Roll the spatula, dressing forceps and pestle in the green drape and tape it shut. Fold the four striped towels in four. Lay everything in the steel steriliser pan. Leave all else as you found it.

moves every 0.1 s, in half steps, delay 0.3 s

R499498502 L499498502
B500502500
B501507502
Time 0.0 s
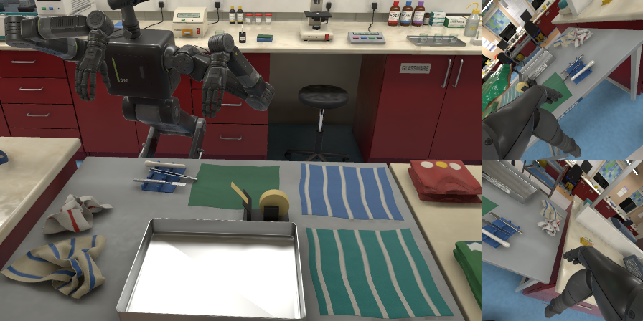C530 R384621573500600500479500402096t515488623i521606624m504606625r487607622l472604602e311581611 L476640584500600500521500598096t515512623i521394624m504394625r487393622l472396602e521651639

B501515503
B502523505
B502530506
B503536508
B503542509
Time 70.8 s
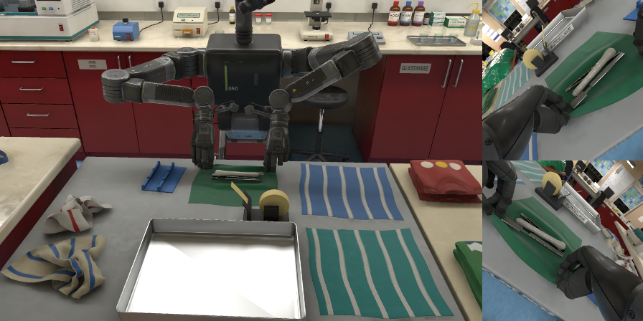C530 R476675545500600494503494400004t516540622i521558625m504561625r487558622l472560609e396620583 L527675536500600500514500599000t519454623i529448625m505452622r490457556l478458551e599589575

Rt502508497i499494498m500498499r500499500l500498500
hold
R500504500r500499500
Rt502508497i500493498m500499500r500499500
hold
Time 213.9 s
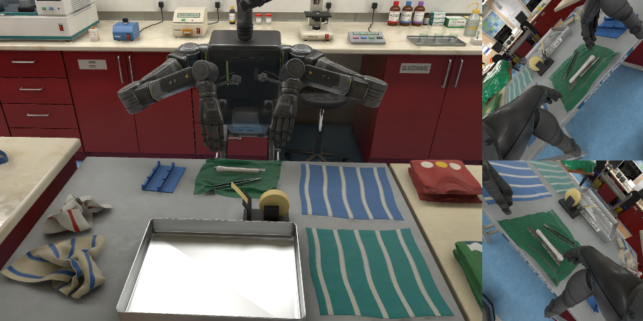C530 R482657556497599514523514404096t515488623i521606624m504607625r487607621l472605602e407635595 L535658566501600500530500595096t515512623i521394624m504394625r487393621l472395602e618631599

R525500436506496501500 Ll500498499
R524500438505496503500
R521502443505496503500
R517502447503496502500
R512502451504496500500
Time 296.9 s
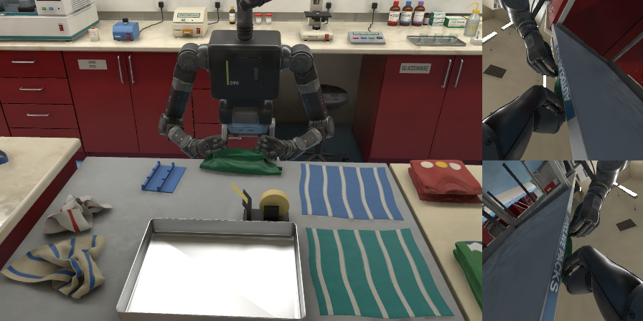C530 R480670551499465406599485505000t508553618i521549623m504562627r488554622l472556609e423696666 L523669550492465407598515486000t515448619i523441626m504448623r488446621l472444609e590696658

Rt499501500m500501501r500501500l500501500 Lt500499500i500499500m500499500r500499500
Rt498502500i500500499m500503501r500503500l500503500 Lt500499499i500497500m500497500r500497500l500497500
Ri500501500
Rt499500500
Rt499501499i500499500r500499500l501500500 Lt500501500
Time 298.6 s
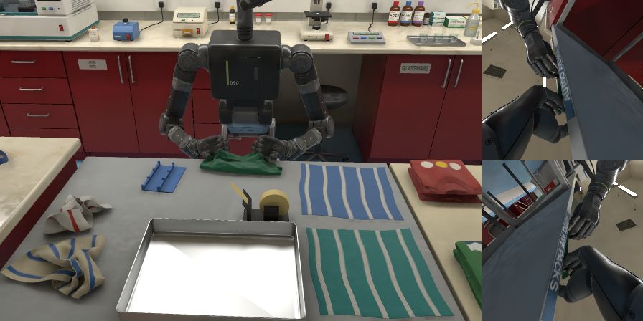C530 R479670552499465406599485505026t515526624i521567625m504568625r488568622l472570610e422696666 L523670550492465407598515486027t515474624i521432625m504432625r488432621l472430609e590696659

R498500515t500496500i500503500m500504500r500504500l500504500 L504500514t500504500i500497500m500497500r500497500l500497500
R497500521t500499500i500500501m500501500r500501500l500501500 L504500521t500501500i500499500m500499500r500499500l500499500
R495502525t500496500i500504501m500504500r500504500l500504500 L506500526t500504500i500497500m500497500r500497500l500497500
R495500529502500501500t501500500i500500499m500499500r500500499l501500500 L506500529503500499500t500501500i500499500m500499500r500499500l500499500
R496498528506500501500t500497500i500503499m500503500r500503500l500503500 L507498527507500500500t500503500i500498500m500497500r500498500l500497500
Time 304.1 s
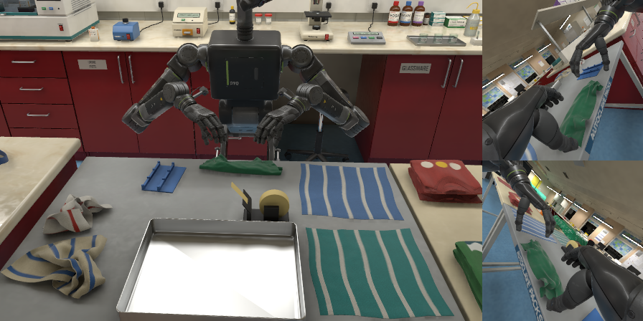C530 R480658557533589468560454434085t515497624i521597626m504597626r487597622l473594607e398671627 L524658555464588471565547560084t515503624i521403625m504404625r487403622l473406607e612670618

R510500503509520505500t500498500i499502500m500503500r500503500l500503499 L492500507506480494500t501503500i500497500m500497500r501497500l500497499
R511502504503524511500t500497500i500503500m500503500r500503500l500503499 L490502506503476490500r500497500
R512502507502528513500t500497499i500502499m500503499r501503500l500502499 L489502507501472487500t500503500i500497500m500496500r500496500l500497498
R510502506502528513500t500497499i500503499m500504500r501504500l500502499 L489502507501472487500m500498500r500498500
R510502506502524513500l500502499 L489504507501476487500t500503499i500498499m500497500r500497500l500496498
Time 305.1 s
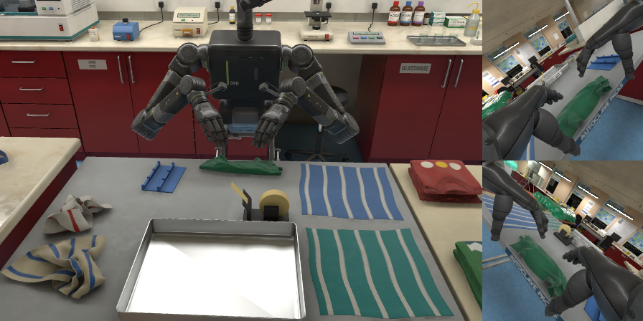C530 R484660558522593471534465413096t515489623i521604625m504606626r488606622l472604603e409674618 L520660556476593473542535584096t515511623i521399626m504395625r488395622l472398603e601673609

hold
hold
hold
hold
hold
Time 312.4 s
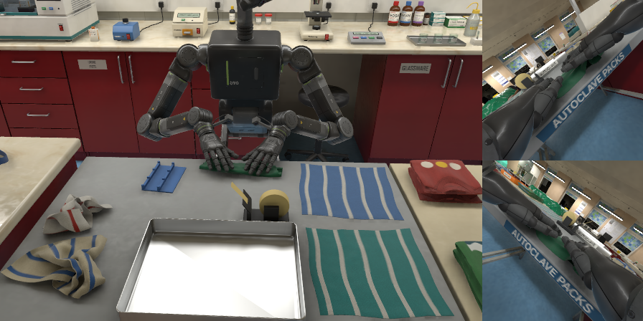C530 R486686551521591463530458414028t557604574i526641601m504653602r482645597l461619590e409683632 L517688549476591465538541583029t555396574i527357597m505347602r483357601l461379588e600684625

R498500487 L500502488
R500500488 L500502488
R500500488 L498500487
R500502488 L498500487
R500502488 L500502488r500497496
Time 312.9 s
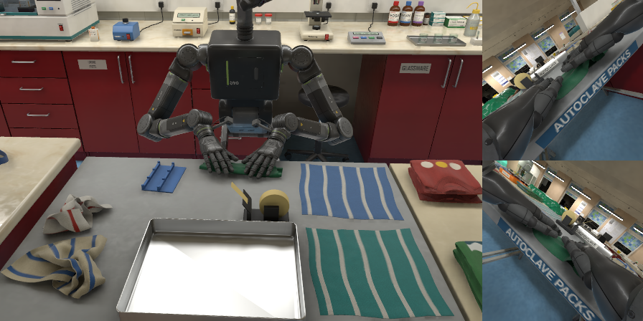C530 R486687547521591463530458414028t557604574i526641601m504653602r482645597l461619590e410683631 L517689546476591465538541583029t555396574i527357597m505347602r482359602l461380588e600683623

R499500490 L501502491
R500500493 L500502493
R499500495 L500502496
L499502497
R500498500 L500502500
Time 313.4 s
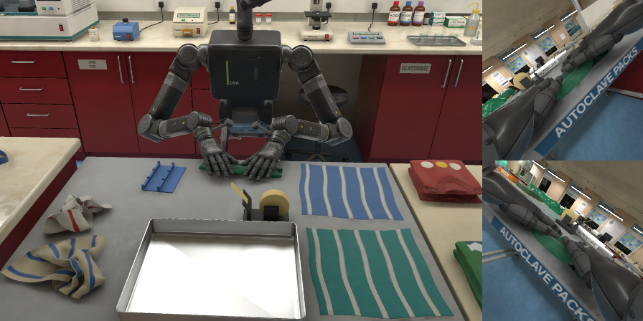C530 R486687544521591463530458414028t557604574i526641600m504653602r482645597l461619590e411683629 L517690543476591465538542583029t556396574i527357597m505347602r483358602l461380588e599683622

hold
hold
R500500500497500501500 L500502500498500499500
R500502500495500501500 L500502500494500499500t499500502
R500504500493500500500 L501504498493500500500
R500504500491500499500 L499504497493500500500
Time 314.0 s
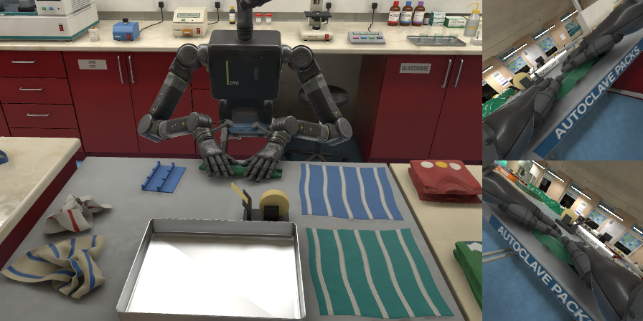C530 R486688544521590463530458414028t557604574i526641600m504653602r482645597l461619590e411682629 L517690542476590465538542582029t556396573i527357597m505347602r483358602l461379588e599683622

R499506497491500499500 L499504497492500498500
R499506497491500499500 L499504497492500498500
R499504497493500500500i501503496 L501504498494500499500t499501502
R500502500i501503495
Ri501504494
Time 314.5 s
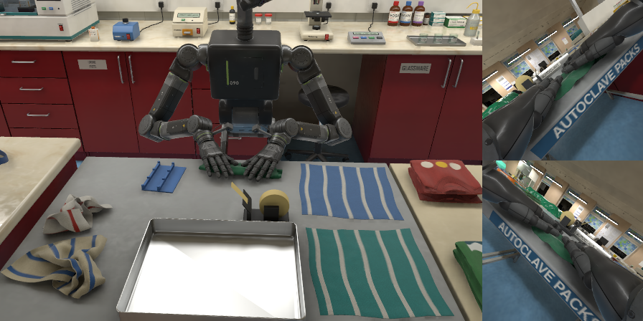C530 R486689543521587456530452418029t557604574i526641600m504653602r482645597l461619590e411684632 L516690541475588458538548579029t555396574i527357597m505347602r483358602l460379588e599684624

Ri501504494
R500502500t499500501i500502495 Lt500501503
Ri500502495
Rt498500501i500500498 L500504500
Ri500500501 Lt499501502
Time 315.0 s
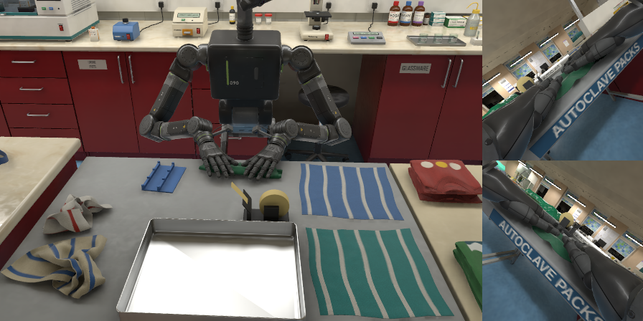C530 R486689543521587455530450419029t556604574i527643598m504653602r482645597l461619590e411685633 L516690541475587457538550578029t555396574i527357597m505347602r483358602l460379588e599685625

R498502499i500498504
R499502497i500499502 L501504498
R499502495t498499502 L500504496
R500502493 L500504493
R498500492 L500504493
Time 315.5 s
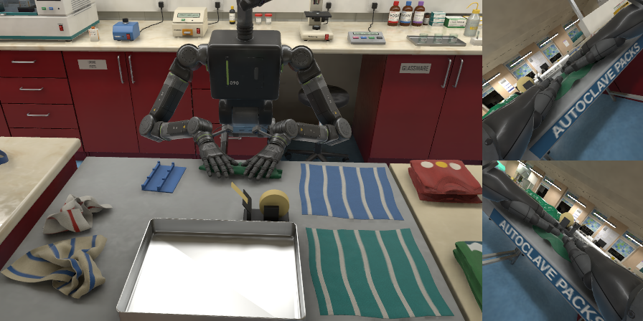C530 R486690543521587454530450419029t556604573i527643597m504653602r482645597l461619589e411685633 L516690541475587457538550578029t555396574i527357597m505347602r483358602l460379588e599685625

R499502490l500503497 L501504491t499501503
R500502488 L500504488
R500502488t498500502 L500504488
R498502487l499502497 L500504488
R498502487l499502497 L500504488t501502502
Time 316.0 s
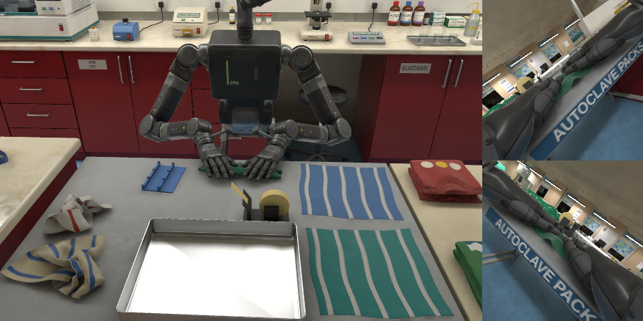C530 R486690541521586454530450419030t556604574i527643597m504653602r482645597l461621588e412684632 L516690539475587457538550578029t556396575i527357597m505347602r483358602l460379588e598684624

R498500487t498500502 L501504487
R500500488l500502498 L500504488t500501502
R500502488l500502497 L500504488
R500502488t499500501 L500504488t498500502
R498502487t500499501l500500499 L501504487
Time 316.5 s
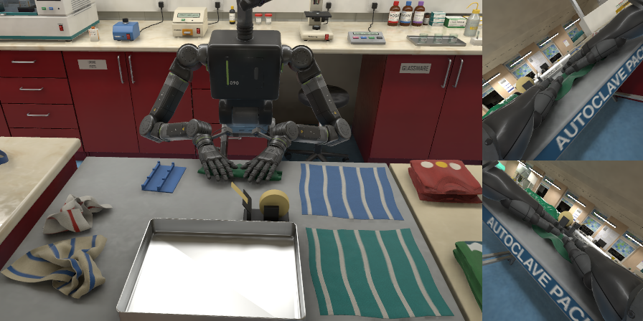C530 R486690538521587455530450419030t555604575i527643597m504653602r482645597l460622586e412684630 L516690536475587457538550578030t557397575i527357597m505347602r483358602l460379588e597684622

R498502487l500499501 L501504487
R498502487t499500501 L500504488t500501502
R500502488 L502504489
R500502488 L501504491
R499502490 L501504491
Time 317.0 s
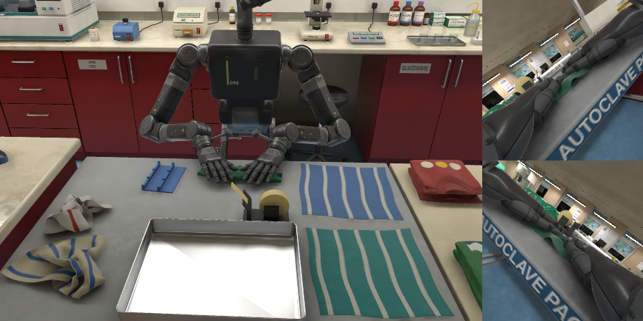C530 R486690535521587455530450419030t556604575i527643597m504653602r482645597l460623585e413683628 L516690533475587457538550578030t556396575i527357597m505347602r483358601l460379588e597683620

R498502492t500499501 L500504493
R499502495 L500504493t498500501l500498497
Rt499500501
Lt498500502
hold
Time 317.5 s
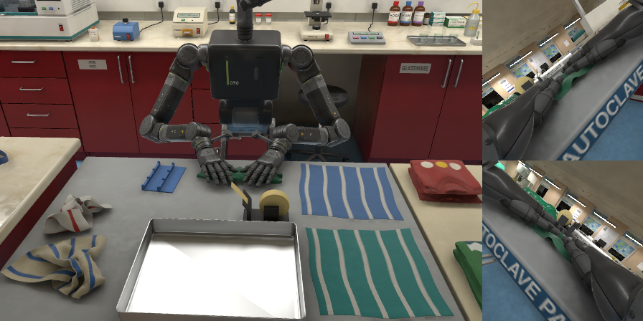C530 R486690533521587455530450419029t556604574i527643597m504653602r482645597l460623585e413683627 L516690531475587457538550578030t557397575i527357597m505347602r483358601l460379587e596683618

hold
Rt500499502 Lt498501502
R500496500502500501500 L502496501t499501502
R500484500506500501500 L502486501505498499500t499501502
R500470500509502501500t500499501 L500472500510498499500
R500454500513504501500 L500456500513496498500
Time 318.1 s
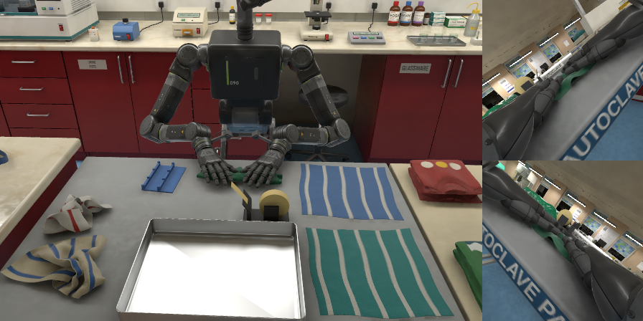C530 R486690532521587455530450419030t557604574i527643597m504653602r482645597l460623585e413683626 L516690530475587457538550578029t555396574i527357597m505347602r483358601l461379588e596683618

R496444502514508504500t499501499 L505444503513492494500t500499499
R487434502517516507500 L515434502515482490500t501499498
R479432500516522509500 L524432498516476488500
R471430497516526512500 L533430496516474488500
R470430496517524510500 L533428496516476488500
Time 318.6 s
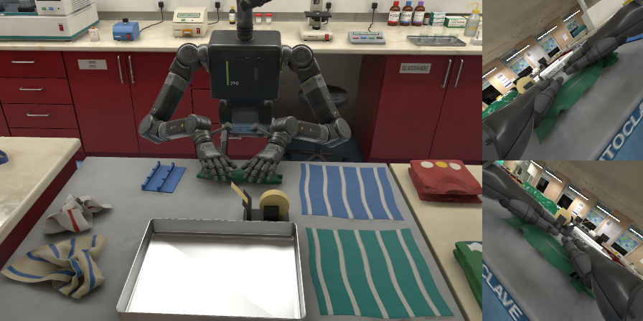C530 R485683532518590461528458414031t557603575i527643597m504653602r482645597l460623585e414679620 L516683530478590463536543583030t555397576i527357597m505347602r483358601l461379588e595680612

R471426497517522510500 L530426496516478488500
R477430496517520507500 L521430496517480491500
R483436497516516505500 L516436496515484495500
R490448497515512502500 L509448496514488496500
R494458499511508502500 L506460497509492496500
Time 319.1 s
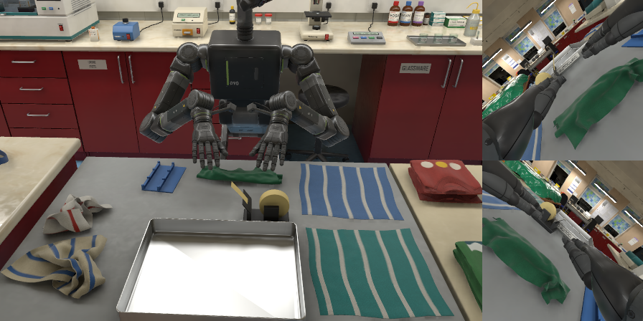C530 R478666532505596473513472405030t556604575i527643597m504653602r482645597l460623585e419670607 L524666530493596473522528594029t556396574i527357597m505347602r483358601l461379588e589671600

R496472500506506501500 L503472499505494499500
R497486501
hold
hold
Lr500496495
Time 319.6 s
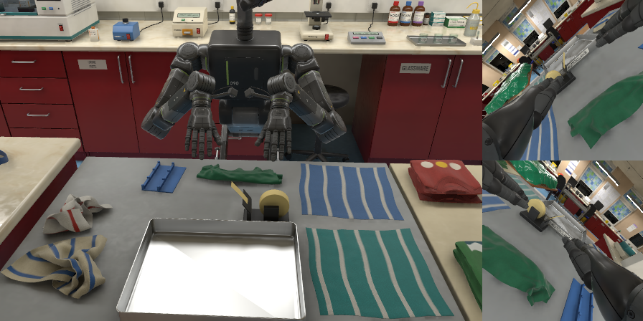C530 R475655531500598483504483402030t556604575i527643597m504653602r482645597l460623585e424662598 L527655529498598482513518598029t556396574i527357597m505347602r483358601l461379588e583663591

Lt510508504i499504505m500502502
Lt522533521i497514515m499512511r501502502l500498498
Lt514562538i496523520m499525517r502516513l503503503
Lt479584544i496531520m499534516r503524517l506507508
Lt441584529i497522513m500528512r503525514l509515513
Lt451554511i498513506m500520506r502517507l507511509
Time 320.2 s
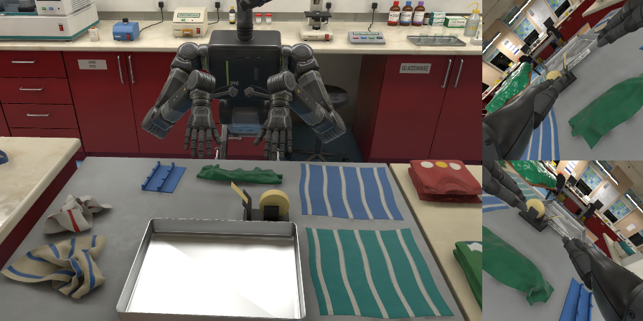C530 R475655531500599483504483402030t556604575i527643597m504653602r482645597l460623585e424661598 L527655529498598483512518598035t567406581i526362603m505351606r483358601l461379587e583662591

Lt469528498l504506505
Lt488510497r501506501l502504503
Lm500502500
Ri500500501
Rt511492504i499495506m500498503r500500501
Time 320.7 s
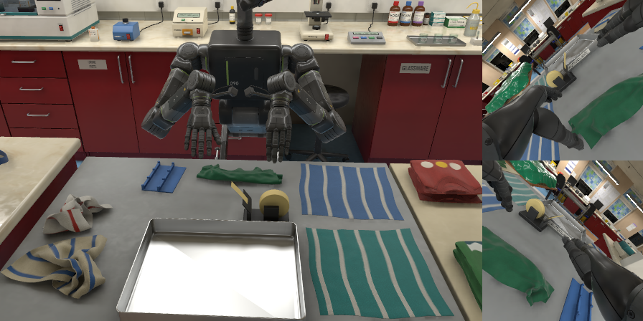C530 R475655531500599483504483402030t556604575i527643597m504653602r482645597l460623585e424661598 L527655529498598483513518598096t522508624i521393624m504392625r487389621l470392600e583662591

Rt523467520i497486515m500487512r501495506l501499501
Rt514438538i495471522m500476518r503484515l503497504
Rt479416544i496471519m500463518r504477518l507491510
Rt441416529i497479511m500467511r504475515l510483515
Rt450446511i499492503m500479505r502479509l507488510
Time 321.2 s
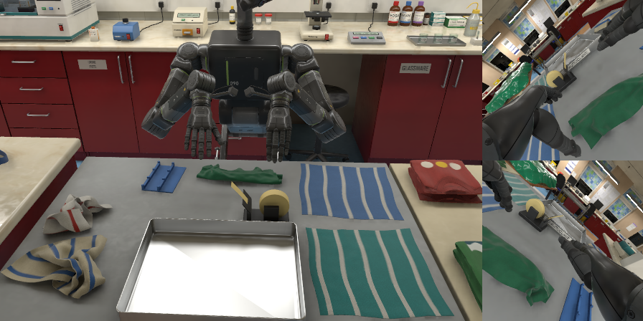C530 R475655531500599483504483402035t568594581i526638604m504649606r482644599l460622586e424661598 L527655529498598483512517598096t516512623i521394624m504394625r488394622l472395602e583662591

Rt468472498r501486505l503494504
Rt488490497l501497502
Rl502497502
Rl502498502
Rl501498502
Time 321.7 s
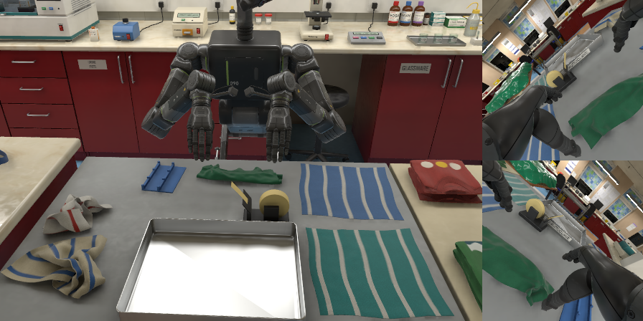C530 R475655531500599483504483402096t521492624i521602625m504607625r487609621l470607600e424661598 L527655529498598483512518598096t516512623i521394624m504394625r488394622l472395602e583662591

Rt499500500l500500501
hold
hold
hold
Rl500502499
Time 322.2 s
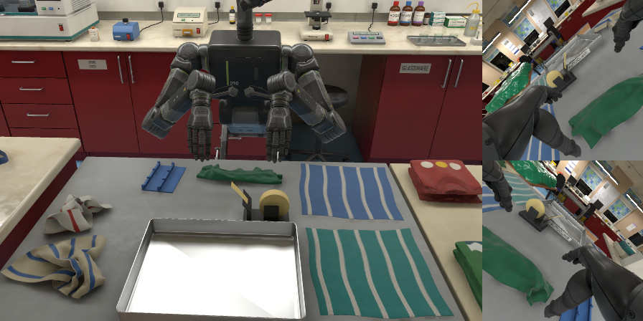C530 R475655531500599483504483402096t515488623i521602625m504606625r487607622l472604603e424661598 L527655529498598483512518598096t516512623i521394624m504394625r488394622l472395602e583662591

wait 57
L501498503
R499498506e494496499 L501498505 B502500500
R500498512 L501498510e507496500 B505500500
R498498515 L499498513 B507500500
R499498518 L499498518 B508500501
R500498523 L499498525 B509500501
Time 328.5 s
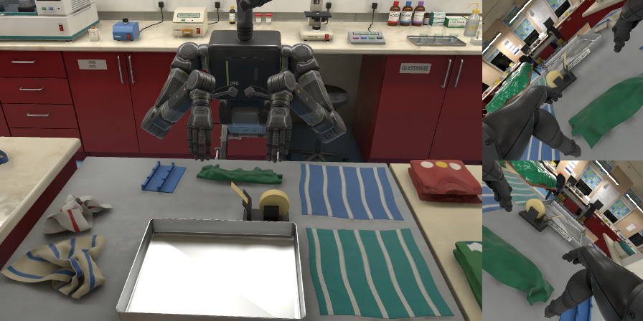C530 R475654531500598483504483402096t515488623i521603625m504606625r487607622l472605602e424661597 L527655529498598482512518598096t516512623i521394624m504394625r488394622l472395602e583662590

R500498528 L500498528 B511501501
R499498530 L499498530 B513501500
R500498532 L501498531 B514500500
R499498534 L500498532 B515500501
R500498537 L498496536 B516501501
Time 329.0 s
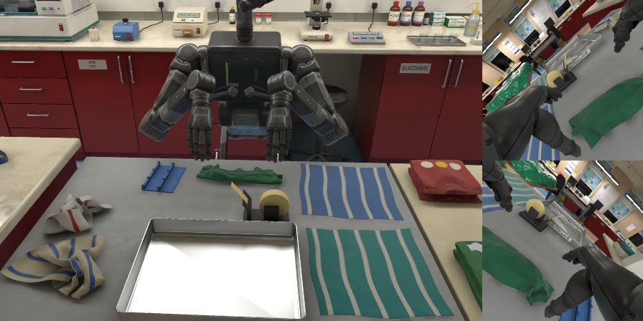C530 R475655531500598483504483402096t515488623i521603625m504606625r487607622l472605602e422662594 L527655529498598482512518598096t516512623i521394624m504394625r488394622l472395602e585663587

R500498537 L500498537 B516501501
R501498538 L500498537503502499500 B516500501
R499496538 L500498537 B516500501
R497496537 L497496537 B515500500
R499498534 L498498536500500500500 B515501500
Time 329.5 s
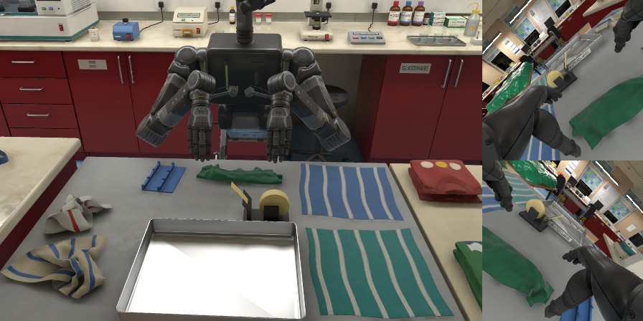C530 R475655531500598483504483402096t515488623i521603625m504606625r487607622l472605602e421664587 L527655529498598482512518598096t516512623i521394624m504394625r488394622l472395602e586665580

R501498535 L499498534 B514501501
R501498531 L501498531 B513500501
R499498530502502501500 L500498528 B512500501
R499498525e488492500 L498498527e512492500 B511500500
R501498522e480484498 L499498522e521484496 B509500500
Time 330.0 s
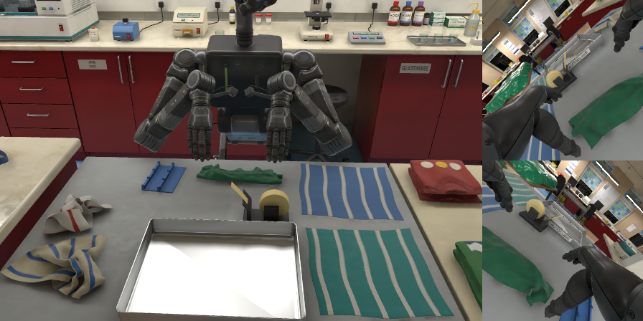C530 R475655531500598483504483402096t515488623i521603625m504606625r487607622l472605602e420666581 L527655529498599483512517598096t516512623i521394624m504394625r488394622l472395602e585666573

R501496519e478482499 L502498517e524482495 B507500500
R501498514e484488500 L501498514e516488496 B505501501
R501498510e488492500 Le511492497 B504501501
R500498504
L499498502
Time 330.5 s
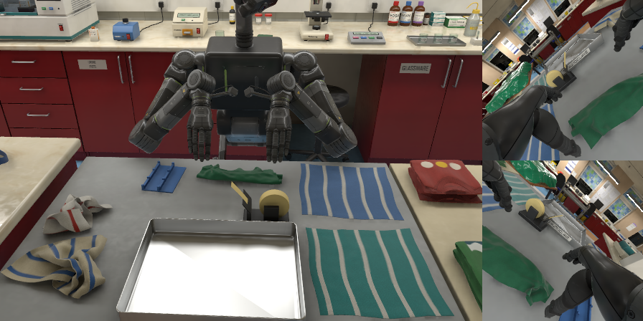C530 R475655531500599483504483401096t515488623i521603625m504606625r487607622l472605602e418664575 L527655529499599483512517598096t516512623i521394624m504394625r488394622l472395602e588664568

hold
hold
hold
hold
hold
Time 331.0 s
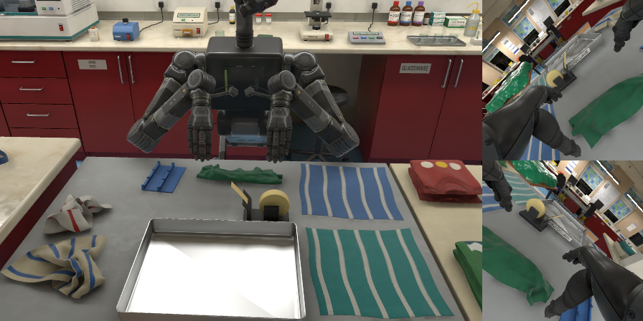C530 R475655531500599483504483401096t515488623i521603625m504606625r487607622l472605602e416663574 L527655529498599483512517598096t516512623i521394624m504394625r488394622l472395602e589663567

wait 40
R501498503t500501501i500501500m500499500r500499500l500499500 Lt499499501i500501501m500501500r500501500l500501500
R500498504t500503501i500499500m500497500r500497500l500498501 Lt499497501i500503501m500503500r500503500l500502501
Re494494499 Le508490498
R499498506502500501500i500496501r500498500 L501498503502500501500t500498501e514484496
R500498507503500499500t500503501r500496500l500497502e492490498 L501498503503500499500t500497501r500503500l500503502e516482496
R502502508t500509502i500494501m500498500r500494500l500495503e491492499 L499500502t500491502i501500500m500502500r500505500l500504502e514484496
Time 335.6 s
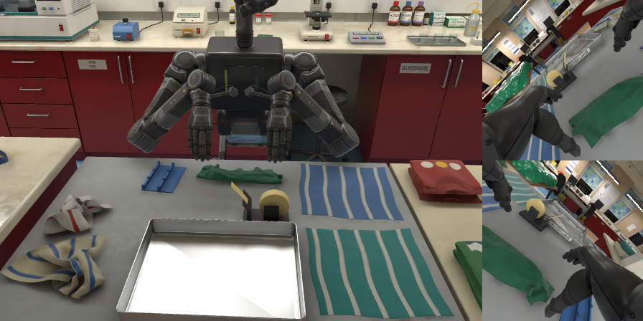C530 R475655531500599483504483401096t515489623i521604625m504604625r487605622l472603603e416663574 L527655529498599483512517598096t515511623i521398625m504396625r488396622l472397603e589663567

R500502507503500499500t500502500i500498500r500499500l500501500e493494500 L500502500503500499500t500498500i500498499r500501500l500499500e513486498
R500504507t500502500i500496500m500495500r500496500l500499501e496496500 L500504500t500497500i500503499m500505500r500504500l500501501e514488499
R500504507t500501499i500497500m500495500r500495500l500496502e493494500 L501504503502500501500t500499499i500504499m500505500l500503502e514488499
R500504507502500501500t500503500i500496500m500493500l500496502e488492500 L501506503502500501500t500497500i500507499m500507500l501508504e514488499
R499504506503500499500t500503500i500497500r500495500e486488501 L501506503503502499500t500497500i500502499r500504500l501504502e514488499
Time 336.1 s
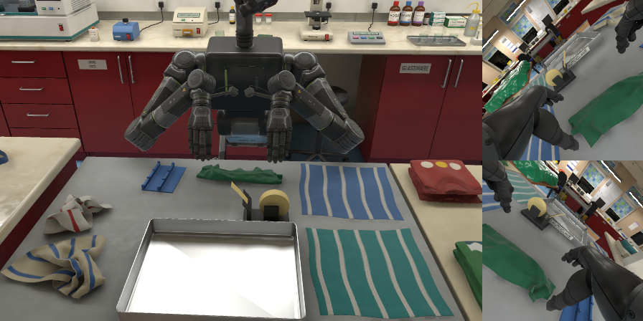C530 R476655533500599485504485401089t515496625i521598626m504602625r487600622l472600605e415661574 L527655529499599485512515598089t515504625i521402627m504398625r488400622l472399604e593659566

R500506504t500504500i500497500m500495500r500495500l501496502e485490503 L499506502503502499500t500496500i500503500m500505500l500504501e513488501
R500510504503500499500i500497500m500495500r500495500e485490503 L499508502503500499500i500504500m500505500r500504500l500504502e513488501
R501510505t500505500i500497500m500495500r500495500l500496501e486490504 L502510501t500494500i500505500m500505500r500506500e515488502
R501512505i500497500m500495500r500495500l500497501e486492504 L502512501502500501500t500496500i500504500m500505500r500504500l500505501e514490504
R500512504503500499500t500506500i500495500m500495500r500495500l500494501e485492505 L499512502502502501500t500494500i500504500m500505500r500506500l500507501e514492504
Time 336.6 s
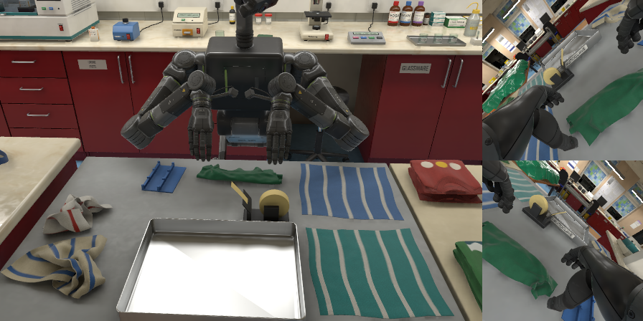C530 R476657534500599487504487401077t515500625i521592626m504593625r488591622l472594607e412659574 L527657529499599487513513598076t515499625i521409626m504407625r488406622l472407608e596657565

R500514504t500508500i500497500m500495500r500495500l500493501e485492505 L499514502503500499500t500497500i500504500m500505500
R500514504503500499500t500505500i500495500m500495500r500495500l500493501e485492505 L499514502503500499500t500495500i500504500m500505500r500506500l500505500
R500518504t500503500m500495500r500495500l500495500e485492505 L500516500i500504500m500505500l500504500
R499518502503498499500t500505500i500494500m500495500r500495500l500495500e484494507 L502518501502500501500t500494500i500505500m500505500r500505500l500505500
R499520502t500503500m500495500r500495500l500496500e490500510 L502520501502500501500t500496500i500505500m500505500r500505500l500504500
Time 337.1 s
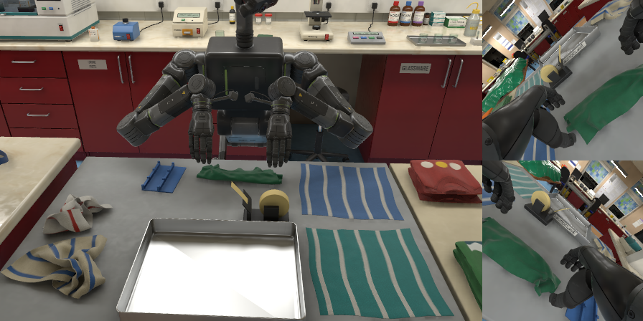C530 R476661535500599489504489401062t515509625i521587626m504585625r488583622l473585609e408657575 L527661529499599489513511599062t515493625i521416626m504415625r488414622l472415609e599654566

R501522503502500501500t500504500i500496500m500495500e494506510 L501522503503500499500t500496500i500505500m500505500r500505500
R501530503t500504500i500495500e495514513 L499530502t500496500r500504500
R499536502e493518517 L499536502t500496500
R499536502t500506499i500496499m500498499e492518518 L501538503t500495499i500503499m500502499
R499530502t501512498i500493499m500496499 L501528503t501490498i500506499m500503499
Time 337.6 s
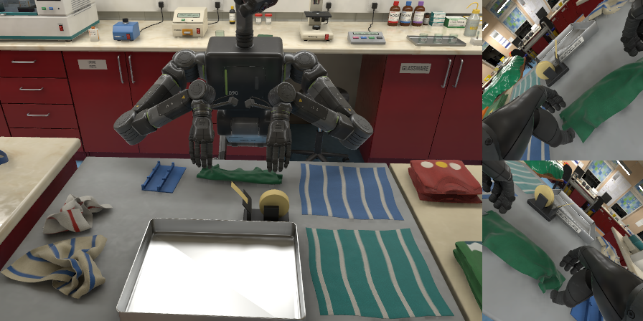C530 R476666535500600491504491401049t515514625i521579626m505577625r488576622l472579609e405656577 L527666529499600491513509599048t515486625i521423626m504423625r488422622l472422609e600657568

R502516501t500501500i501500500m499500500 L501516503t500499500i500499500m500499500
Rt500497501 Lm500499501
hold
Ri500501500m500501500 L499498502t500502500
Rt500499500
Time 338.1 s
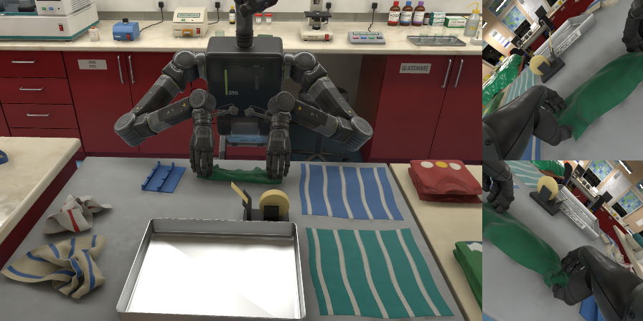C530 R476674535500600491504491400037t515522624i521574625m504574625r488576622l472579609e404660580 L527673529499600491513509599038t515479624i521426625m504425625r488423622l472422609e602660571

R500498504501500498500 L499500502502500501500
R501500505504500498500 L498502503503500502500
R501502505 L496502502
hold
hold
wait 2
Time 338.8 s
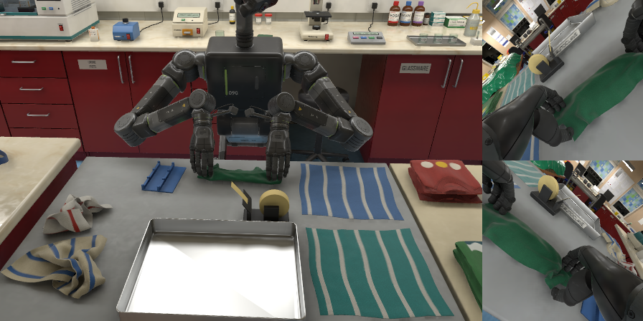C530 R476674535501600493504493400042t515518625i521575625m504576625r488576622l472579609e404660580 L527674529498600493513507599043t515482624i521424625m504425626r488423622l472422609e602660572

hold
R500498504
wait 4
R500500500 L501500503
R500502500 L501502503
R501504503 L501504503
R501506503 L500506500
L500504500
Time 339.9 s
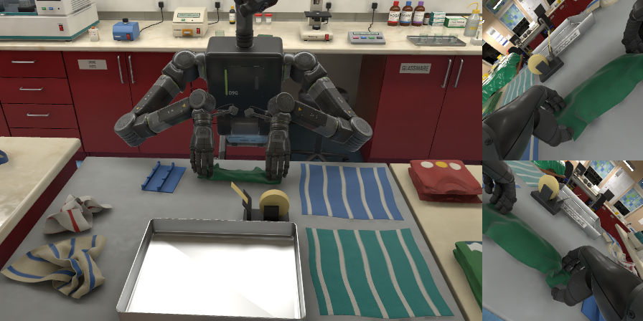C530 R476674536501600493504493400043t515518625i521576625m504576625r488576622l472579609e404660581 L527674529498600493513507599043t515482624i521424625m504425626r488423622l472422609e602661572

R500504500t500502500i500498500m500498500r500498500l500498500 Lt500498500i500502500m500502499r500503500l500502500
Rt501506499i499497500m500499500r500494500l500494500 Lt501493499i500504499m500503499r500506500l500506500
R501504498t501515497i499492499m500497499l500494500 L501502498t501483497i500508499m500505499
R499502497t502527493i499487497m500494498r500496500 L499502497500500500500t503471492i500514497m500508498r500504500l500504500
R499502497t503532488i500483495m501490497r500497500l500497500 L500500496t503468489i500517496m500510498r500504500l500503500
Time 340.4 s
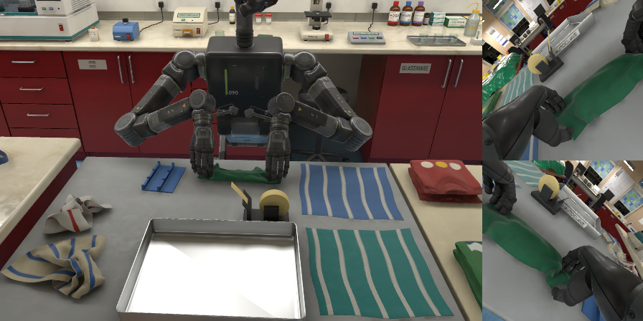C530 R476674536501600493504493400042t515519624i521575625m504575625r488576622l472578609e404660581 L527674529498600493513507599042t515481624i521425625m504425625r488424622l472422609e602661572

Rt503524490i500485496m501490498r500496500l500496500 L498500499i500514496m500510498r500505500l500505500
R500500500t501512496r500495500l500495500 L500500500t501491497i500509498m500507499r500507500l500507500
R501500498t501507498m500496500r500495500l500495500 L500502500t500496500i499508499r500506500l501507500
R501502498t501506499i500490498m500496501r500495500l500495500 L499502497t500499501i499507499m500503500r500505500l501505500
R501504498t501505499r500496500l500495500 L499504497t500499501r500504500l500504500
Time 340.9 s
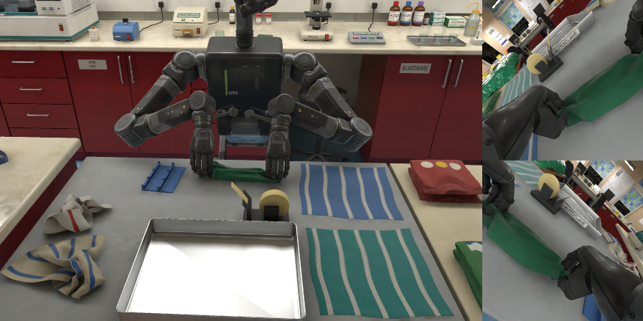C530 R476675535501600493504493400001t517547616i521562623m505565622r488568622l472571609e404661581 L527675528498600493513507599000t517452617i521439623m504437623r488432622l472430609e602661572

R499504497t501508497i499489497m500496500r500496500l500496500 L499504497t500498500m500503500r500504500l500503500
R499504497t501509497i499489497m500496499r500497500l500496500 L501504498l500503500
R499504497502500501500t501512495i499487496m500495498r500497500 L501504498t501493497i500508498m500503500r500502500
R499504497t502516493i499485495m500494498 L499504497t502485493i500512496m500505499
R499504497t502518491i499483494m500493498r500498500l501498500 L500504496t502481490i500514495m500506498r500501500l500501500
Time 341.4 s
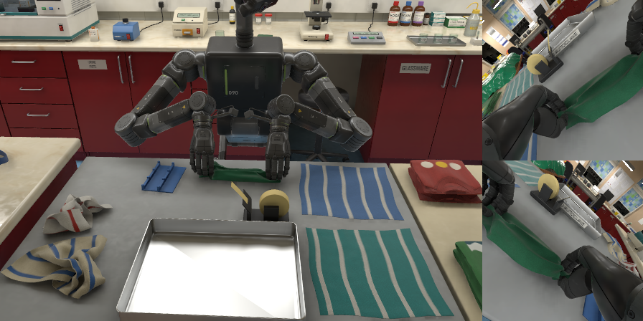C530 R476675534501600492504492400000t517547619i521561624m505561624r488561622l472563609e404661581 L526675528498600493513507599000t516455620i520441624m504441623r488441622l472439609e601661572

R499504497t503520490i499482493 Lt503478489i499515494m500507498r500502500l500502500
R500504496t503520489i499481493m500492497r500498500 L499502497i499516494
Rt503521489i499480493m500492497l500499500 L499502497t503478488i499517493m501506498r499502500l500502500
R499502497i499479492m501491497r500498500l500498500 L500504496t503477488i500519493m501507498r499502500l500502500
Rt503522488 Li499519493
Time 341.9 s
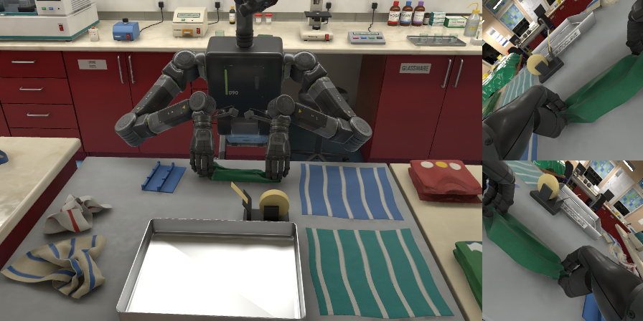C530 R476675534501600493504492400000t517548619i521561625m504559624r488557622l473559609e404661580 L526675527498600493513508599000t517455620i521441624m504444623r488443622l472441609e601661572

Ri500478491m501491496r500498500l500498500 Lm500507497
Lt502476487i498520492m500507497r500502500l500502500
R500504500
L501504503t503475486m501507497
Li494520492r500502499l500501500
